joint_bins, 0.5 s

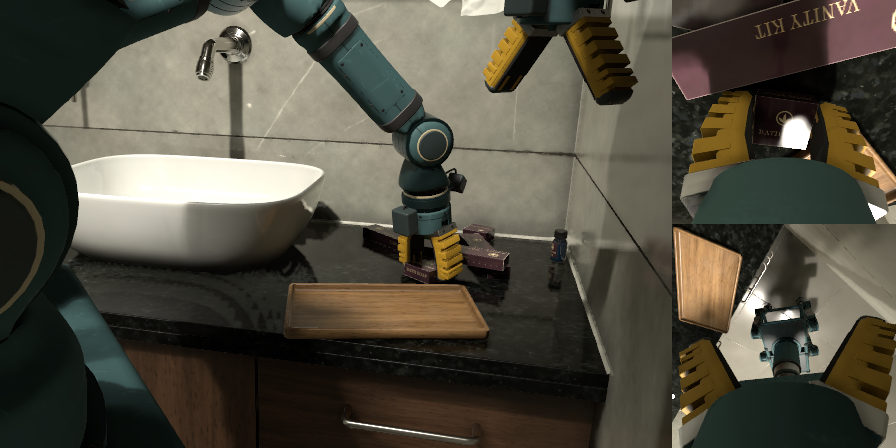R joints -16 32 4 88 -23 69 29, 568 -70 1102, 0 0 -100, 0 -100 0, 87. L joints 3 60 -4 76 -31 36 25, 686 220 824, 17 3 -98, 14 -99 -1, 48. Torso joints 99. Camera 80 -479 1154, 51 81 -28, 85 -53 2

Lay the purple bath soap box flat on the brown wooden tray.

128 128 128 127 128 128 128 254 97 91 109 201 120 99 162 112 128
